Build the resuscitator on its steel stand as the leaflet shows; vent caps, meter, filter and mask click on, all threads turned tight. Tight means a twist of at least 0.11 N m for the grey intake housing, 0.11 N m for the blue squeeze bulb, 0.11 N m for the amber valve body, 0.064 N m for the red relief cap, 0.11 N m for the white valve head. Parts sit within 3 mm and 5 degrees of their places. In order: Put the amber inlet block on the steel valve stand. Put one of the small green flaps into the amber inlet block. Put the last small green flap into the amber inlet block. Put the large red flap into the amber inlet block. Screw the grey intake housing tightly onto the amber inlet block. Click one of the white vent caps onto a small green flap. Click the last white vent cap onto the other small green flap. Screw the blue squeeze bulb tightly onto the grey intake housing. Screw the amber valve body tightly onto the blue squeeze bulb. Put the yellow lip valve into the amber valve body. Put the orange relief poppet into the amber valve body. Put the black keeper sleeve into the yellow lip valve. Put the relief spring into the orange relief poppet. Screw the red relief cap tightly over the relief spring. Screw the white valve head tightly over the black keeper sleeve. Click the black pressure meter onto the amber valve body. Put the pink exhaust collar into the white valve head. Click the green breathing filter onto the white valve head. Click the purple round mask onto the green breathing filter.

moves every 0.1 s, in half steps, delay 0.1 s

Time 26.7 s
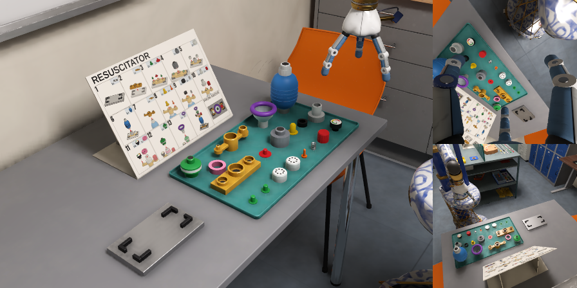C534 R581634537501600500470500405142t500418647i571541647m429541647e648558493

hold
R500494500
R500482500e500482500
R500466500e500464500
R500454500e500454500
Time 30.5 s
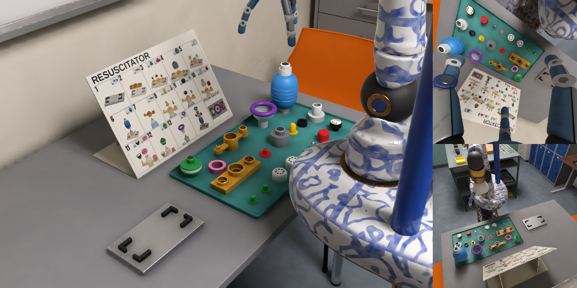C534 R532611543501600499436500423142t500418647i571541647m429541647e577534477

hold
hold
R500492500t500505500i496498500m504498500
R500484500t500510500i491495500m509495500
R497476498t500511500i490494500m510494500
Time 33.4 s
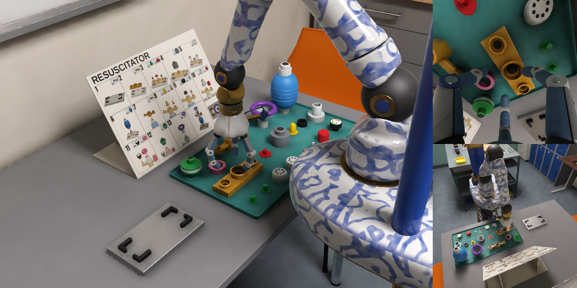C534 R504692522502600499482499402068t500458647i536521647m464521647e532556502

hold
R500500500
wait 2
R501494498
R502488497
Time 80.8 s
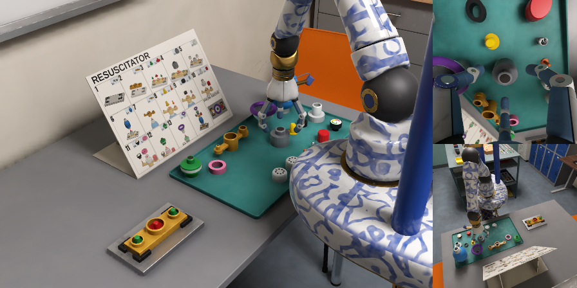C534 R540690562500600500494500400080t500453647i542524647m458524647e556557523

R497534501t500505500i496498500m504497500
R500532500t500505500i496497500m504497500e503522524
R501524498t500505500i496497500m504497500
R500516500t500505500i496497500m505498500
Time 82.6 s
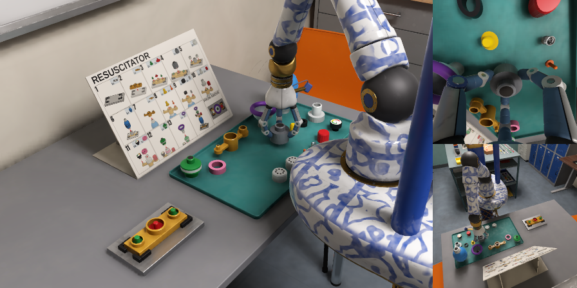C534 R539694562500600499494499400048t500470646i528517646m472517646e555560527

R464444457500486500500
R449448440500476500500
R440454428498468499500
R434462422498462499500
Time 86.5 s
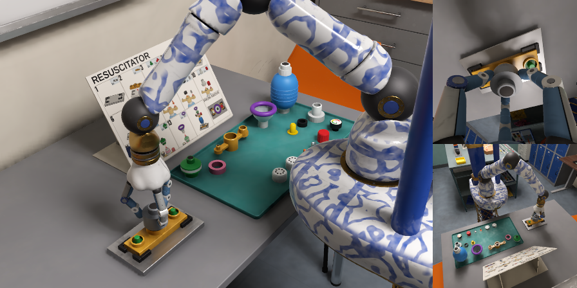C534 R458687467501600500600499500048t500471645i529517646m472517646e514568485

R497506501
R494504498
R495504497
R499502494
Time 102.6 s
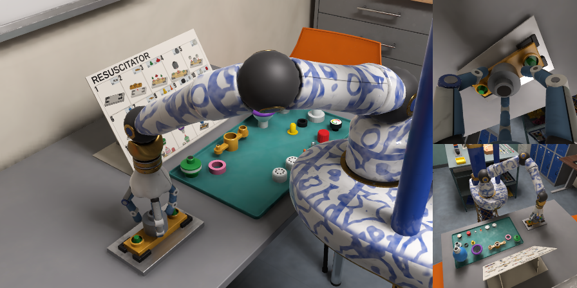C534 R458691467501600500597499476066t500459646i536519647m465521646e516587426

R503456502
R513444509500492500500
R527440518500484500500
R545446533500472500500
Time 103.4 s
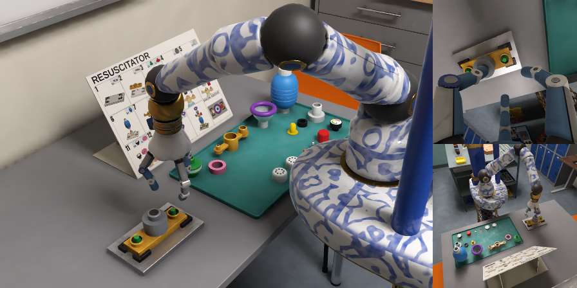C534 R472673476500600500600500504066t500459646i535520646m465521646e525569430

R587500561501448498500e522450546
R587506561501448498500e518454553
R586510562501448498500e514458558
R584514561501448498500e512464561
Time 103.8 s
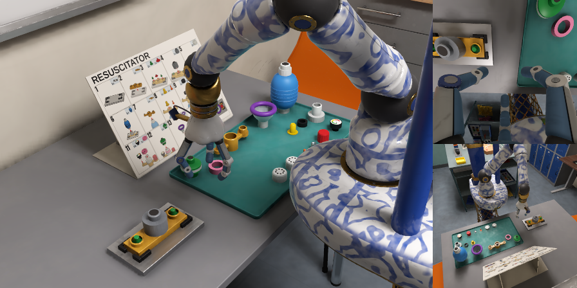C534 R490672489500600500591500541066t500459646i535520646m465521646e531558440

R585518559501448498500e509470566
R585522559501446498500
R584526561503446499500
R581530559503448499500
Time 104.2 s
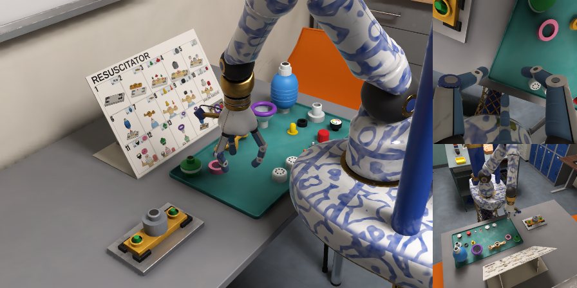C534 R509676501500600500569500573066t500459646i535520646m465521646e533550455

R580534556501450498500
R575540553501458498500
R566542549501468498500
R551540539501480498500e492516581
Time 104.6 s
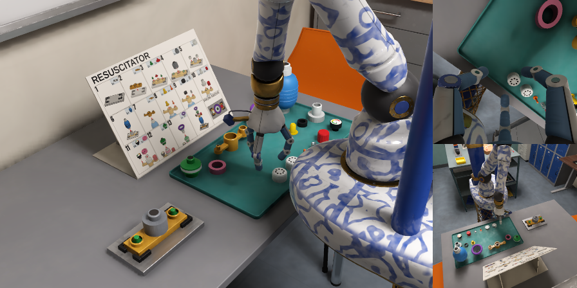C534 R526683513500600500539500592066t500459646i535520646m465521646e533548475

R539538528500488500500e492520569
R523534516e494518556
R510528507e496516543
R502520501
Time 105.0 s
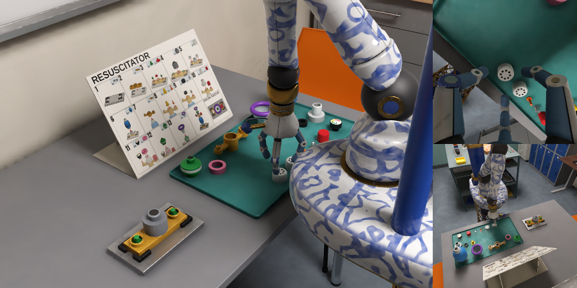C534 R534692519500600500529500596066t500459646i535520646m464521646e532552490

R502512501
R502504501
hold
R498500499
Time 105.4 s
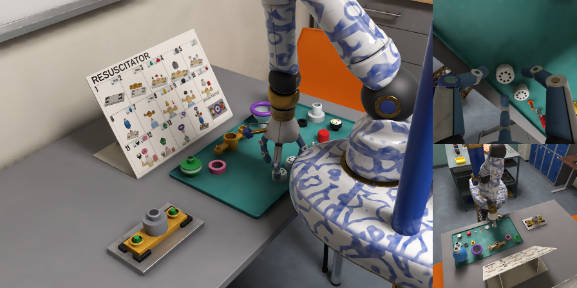C534 R535695519500600500529500596066t500459646i535520646m465521646e531554495

hold
Rt500502500i498499500m502499500
R502506501t500504500i496498500m504498500
R502512501498498499500
R499518502t500504500i496498500m504497500
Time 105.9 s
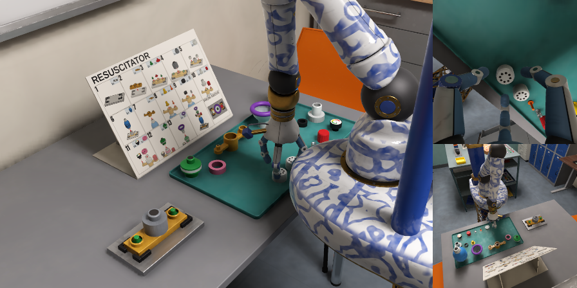C534 R535695519500600500529500596062t500461646i534519646m466520646e531554495

R500522500t500504500i496498500m504497500
R502522501t500504500i496498500m504497500
R502516501t500504500i496498500m504498500
R500508500t500504500i496498500m504498500
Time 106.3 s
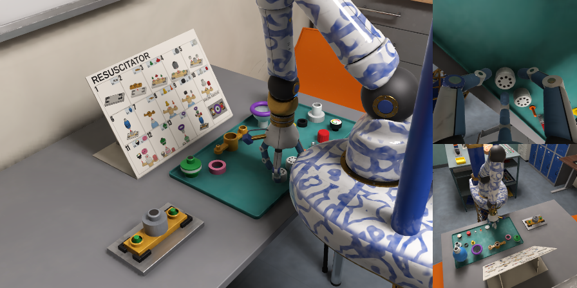C534 R535700519501600500528500596052t500466646i529517646m471517646e529558500

Rt500504500i496498500m504498500
Rt500504500i496498500m504498500
Rt500504500i496498500m504498500
Rt500504500i496498500m504498500
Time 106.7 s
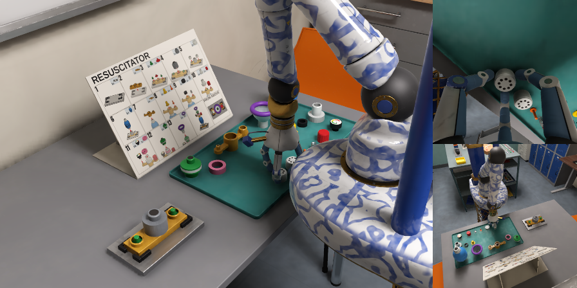C534 R535701519500600500528500596042t500470646i525515646m475514646e529558501

Rt500504500i496498500m504498500
Rt500504500i496498500m504498500
Rt500505498i493495497m507495497
Rt500516493i479487488m521487488
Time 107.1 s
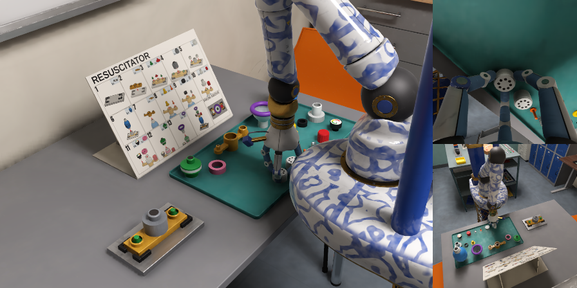C534 R535701519500600500528500596035t500474647i522513647m478513647e529558501

Rt500526486i467481477m533481477
R500498500t500529484i465480474m534480474
R500492500i466481476m533481476
R498484499t500527485
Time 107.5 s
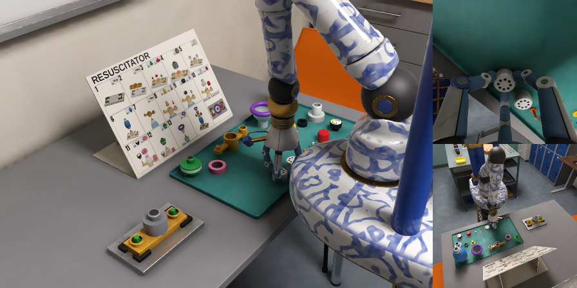C534 R535701519500600500528500596031t500476645i520511645m480512645e529558501

R496468499i466481475m533480476
R492454494
R481442485500502500500
R466436472
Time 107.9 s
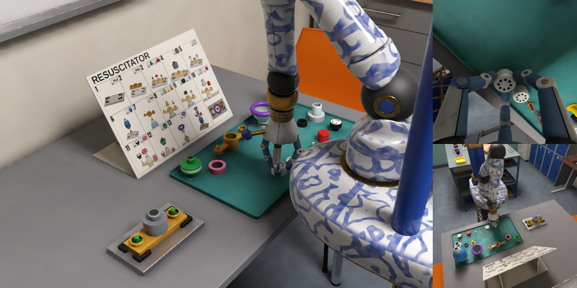C534 R534694519500600500528500596031t500476645i521512645m480512645e532554494

R448438458498506499500
R433442448498508499500
R423452442500508500500
R420460439500508500500
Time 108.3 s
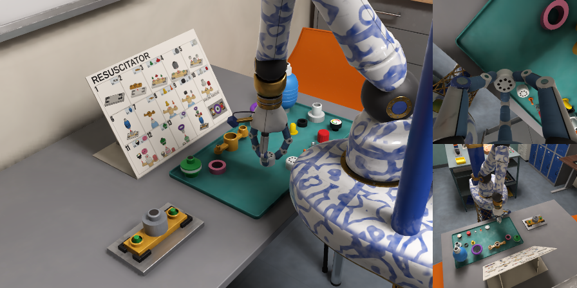C534 R524681511500600499532501595031t500476645i520512645m480512645e535547473

R419468438500510500500
R415474436500510500500e497512433
R415480436499510502500e491518438
R415484436497510501500
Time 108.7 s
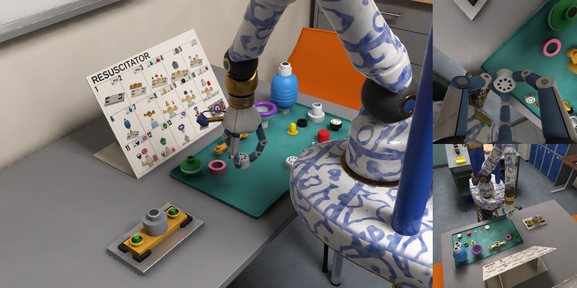C534 R506674499501600500538500593031t500476645i520512645m480512645e537547457

R417488437497508501500
R417492437499508502500
R415496436499510502500
R415498436499510502500i465482475m532479476
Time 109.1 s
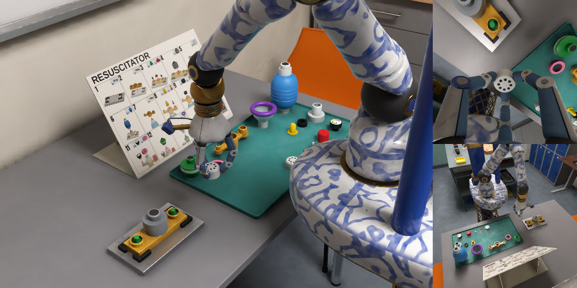C534 R488671485501600500544500590031t500476645i520512645m480512645e533553446

R415502436499508502500
R415508436499508502500
R415514436499510502500e466554465
R419520438499510502500e463558468
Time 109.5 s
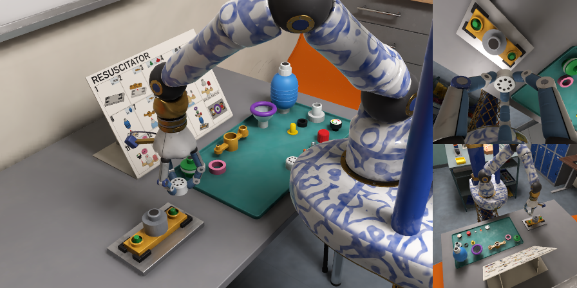C534 R470672472501600500550500587031t500476645i520512645m480512645e527561438

R425528443499508502500e463558476
R432534450
R448540463499502502500
R463544476
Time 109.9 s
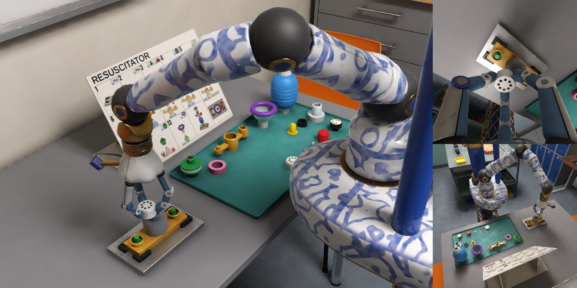C534 R454677460501600500555499584031t500476645i520512645m480512645e519574433

R482540488
R492530497
R497520501499502502500
R499512502
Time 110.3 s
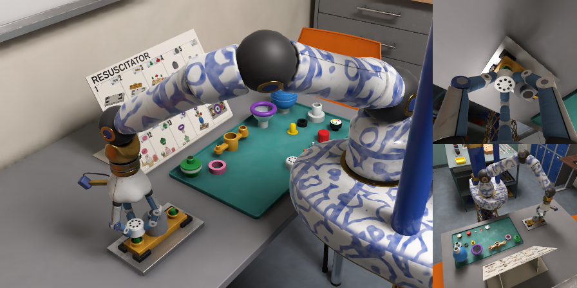C534 R449686456501600500555500584031t500476645i520512645m480512645e515582432

hold
hold
hold
R500500500
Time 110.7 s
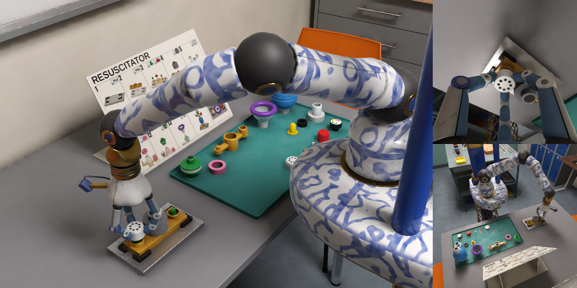C534 R449687456501600499556500583031t500476645i520512645m480512645e514582432

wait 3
R501504503502500501500
R502510504
R502514504
R501514503
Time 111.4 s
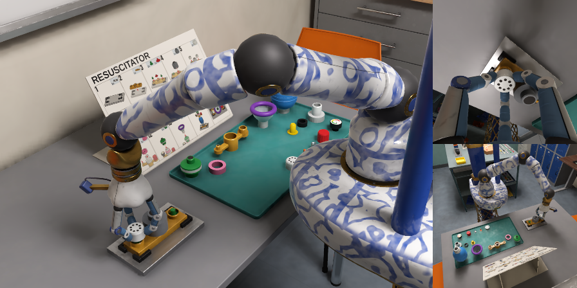C534 R449689456500600500556500583031t500476645i520512645m480512645e514583432

R501512503
R502510501
R497506501
R494502498
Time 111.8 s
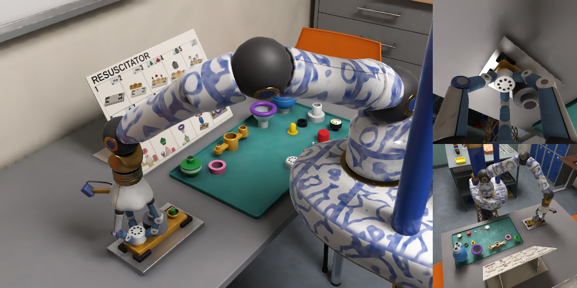C534 R449691457500600500556500583031t500476645i520512645m480512645e513584432

R496502495
R500502493
R503502495
R506502499i466481475m533481476
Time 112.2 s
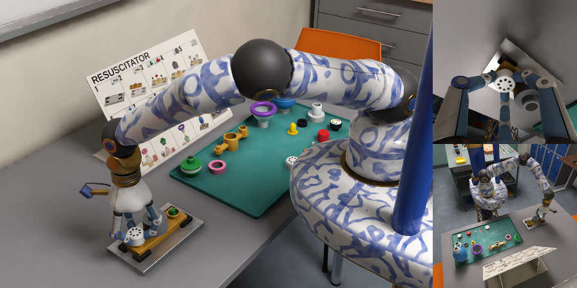C534 R448692456500600500556500583031t500476645i520512645m480512645e513585432

R503502502
R501502506
R499502504
R496500502
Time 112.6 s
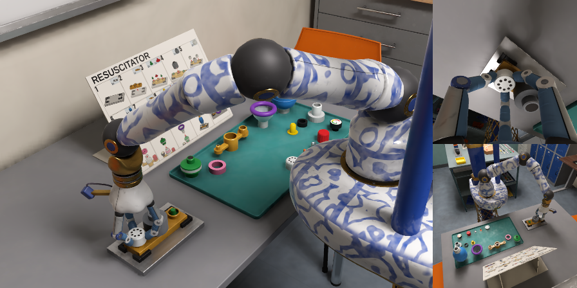C534 R449692456500600500556500583031t500476645i520512645m480512645e513585432

R497504501
R501508498
hold
hold
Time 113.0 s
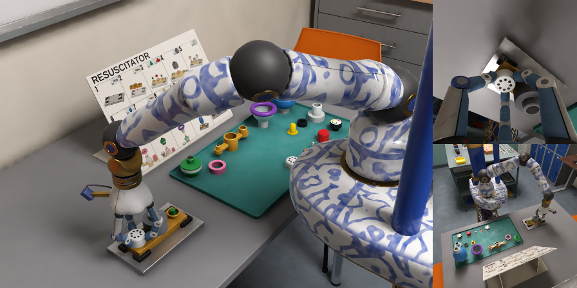C534 R449693456500600500556500583031t500476645i520512645m480512645e513585432

hold
R500504500
R500510500
R500516500
R500522500
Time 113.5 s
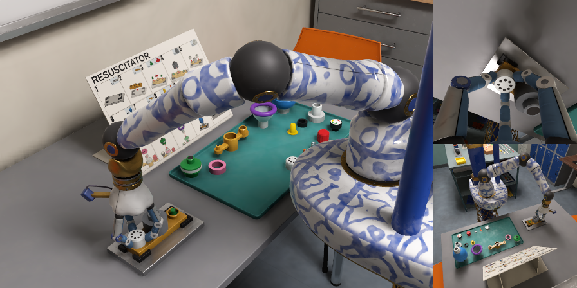C534 R449694456500600500556500583031t500476645i520512645m480512645e512586432

R500524500501500498500
R500528500i467480477
hold
hold
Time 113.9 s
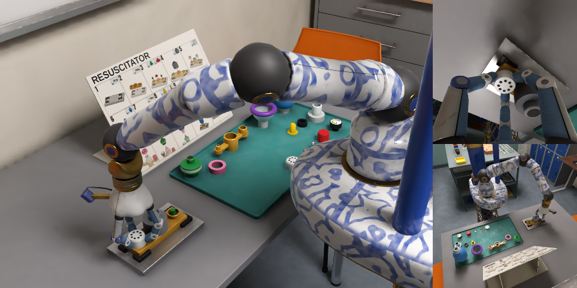C534 R448695456500600500556500583030t500477644i520512645m480512644e512587432

R502516501
R502508501
R501498498
R501490498
R500490500
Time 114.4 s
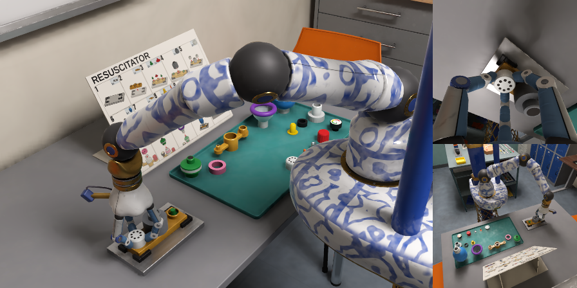C534 R449694456500600501556499583031t500476645i520512645m480512645e512586432

R501490503
Ri466481475m533480477
R500496500
hold
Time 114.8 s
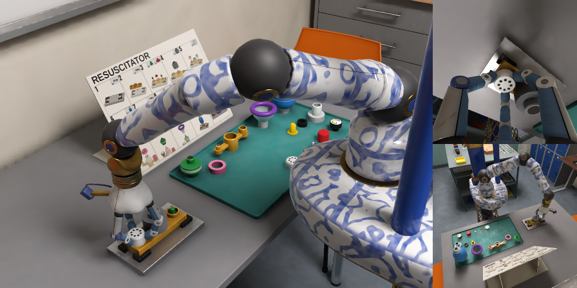C534 R449693456500600500556500583031t500476645i520512645m480512645e513585432

hold
R500504500
R500510500e499510494
R500512500e499512494
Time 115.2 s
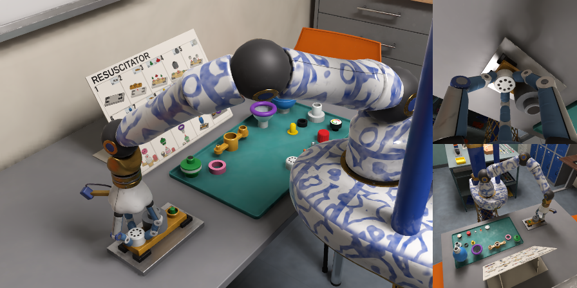C534 R449693456500600500556500583031t500476645i520512645m480512645e513585432

R500510500
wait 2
Rt500514494i481489490m518489490
Rt500499500i499500500m501500500
Ri501500500m499500500
Rt500499500i501501500m499501500
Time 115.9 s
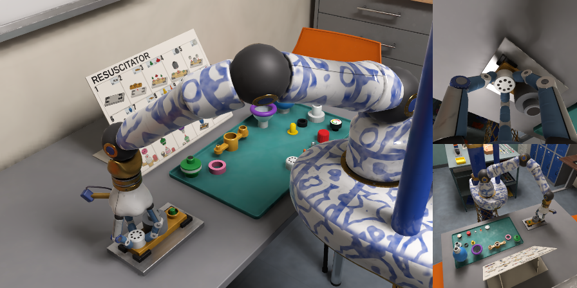C534 R448694456500600501556499583032t500475645i521512645m479513645e512587432

Rt500499500i501501500m499501500
Rt500498500i501501500m499501500
Rt500490501i509505501m491505501
Rt500487501i511506501m489506501
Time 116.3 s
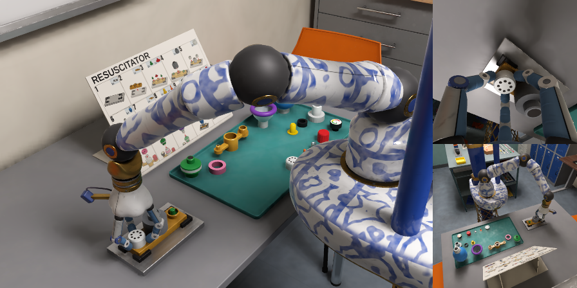C534 R448695456501600500556499583037t500473645i523513646m477514645e512587432

Rt500491501
hold
hold
Rt500499500m499500500
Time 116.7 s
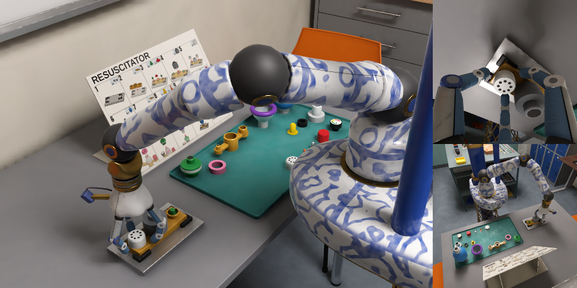C534 R448695456501600500556499583060t500462646i533519647m467520646e512587432

R500496500
R502488501
R502474501
R502458501
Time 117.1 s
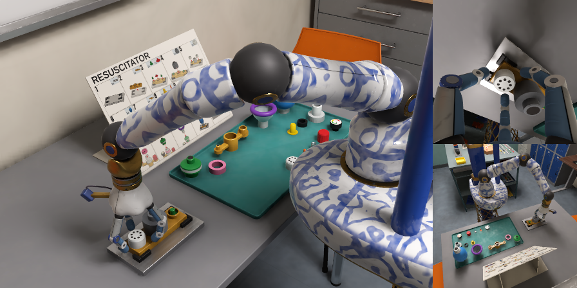C534 R449693457501600500556499583061t500461646i533519647m466520646e513586432

R510444507
R522436517500498500500
R541436532500494500500
R560444547500490500500
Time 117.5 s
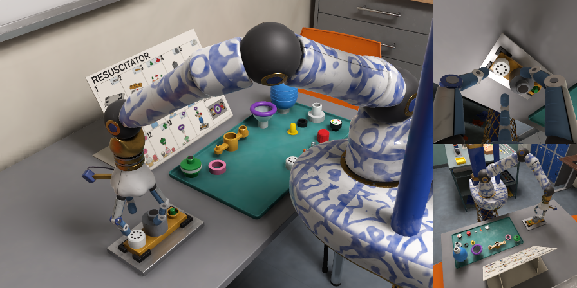C534 R452681459500600500555500584061t500461646i533519647m466519646e517578433

R573454561501488498500e538438518
R581466566499488497500e536442522
R584478568501488498500
R586486569501488498500
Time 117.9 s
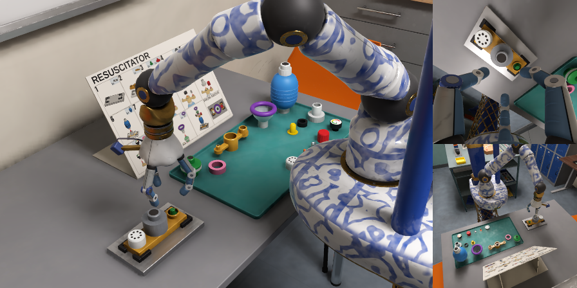C534 R467672471500600500547500588061t500461646i533519647m466519646e525564437

R586492569501488498500
R586498569501488498500
R586502569501488498500
R588504571501488498500
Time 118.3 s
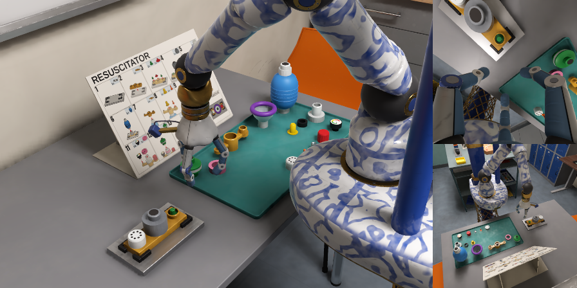C534 R486671485499600500539500592061t500461646i533519647m466519646e532554446

R588508571501486498500e516478544
R586512569501486498500e512482547
R584514568501488498500
R584516568501488498500
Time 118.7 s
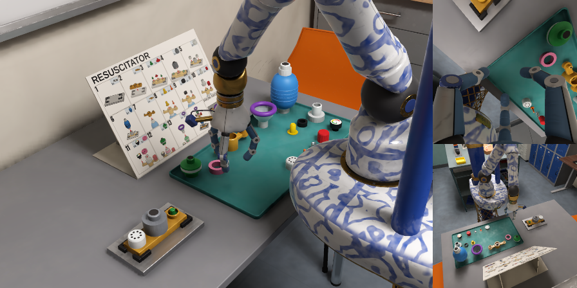C534 R504673500499600500530500595061t500461646i533519647m466519646e536548457

R584520568501488498500
R584522568501488498500
R583526567501488498500
R584530568501488498500
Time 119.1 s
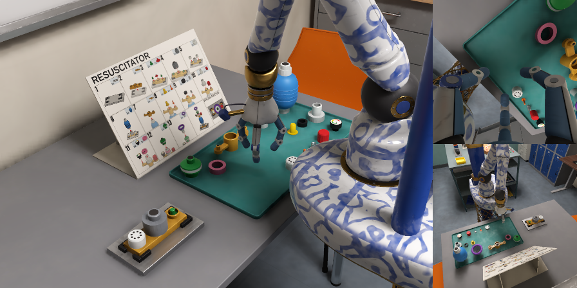C534 R522677514500600500522501598061t500461646i533519647m466519646e538545471

R581534566501488498500
R575538560501490498500
R564540552501494498500
R550542541503496499500
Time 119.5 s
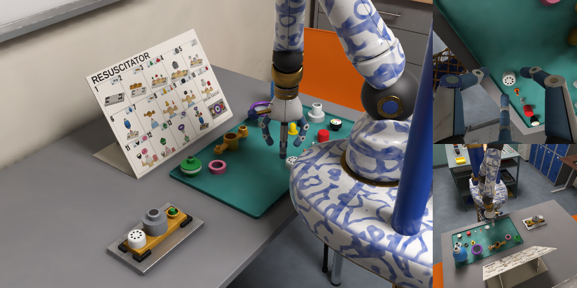C534 R539685527500600500514500599061t500461646i533519647m466519646e538547489

R533538527e501524560
R517532514e497522544
R506526506e499516533
R502516501e503510521
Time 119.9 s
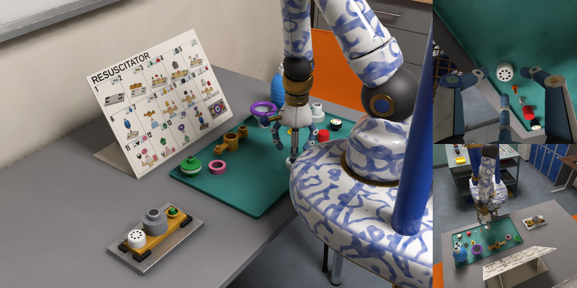C534 R545693532500600500513500599061t500461646i533519647m466519646e539552503

R500508500e502504511
Re502502504
R500500500
hold
